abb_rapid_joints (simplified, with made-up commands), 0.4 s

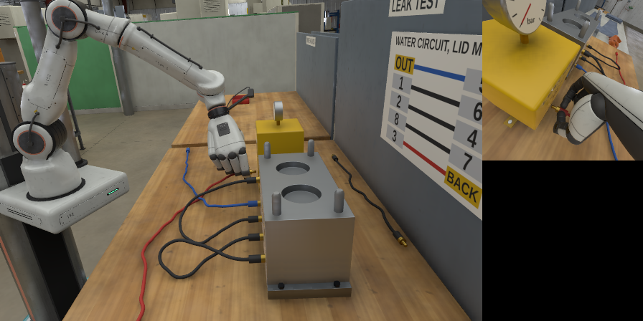R joints -35 22 104 -55 57 108, 611 271 36, 13 27 -96, 54 -83 -16, 0, tips 26 50 155, 27 80 157, 9 64 89, -14 62 79, -31 60 71. Torso joints 486. Base. Camera 1045 -530 464, -45 81 -38, 88 47 -6
MoveAbsJ [-35.2,21.6,104.2,-54.6,57.5,107.6], v10, fine, tool0;
g_MoveTo 0.1;
Set_thumb [26.1,50.3,154.8];
Set_index [26.7,79.6,156.7];
Set_middle [9.0,63.8,88.6];
Set_ring [-14.5,61.7,78.5];
Set_little [-31.5,59.8,71.3];
Set_torso [486.2];
Set_base [0.0,0.0,0.0];

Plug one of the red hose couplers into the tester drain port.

MoveAbsJ [-35.8,22.7,102.8,-55.4,60.5,111.1], v20, fine, tool0;
g_MoveTo 0.0;
Set_thumb [27.6,58.7,151.4];
Set_index [27.9,71.6,152.5];
Set_middle [9.0,63.8,88.7];
Set_ring [-14.7,61.9,78.1];
Set_little [-31.1,59.7,71.3];
Set_base [-0.1,0.0,0.0];
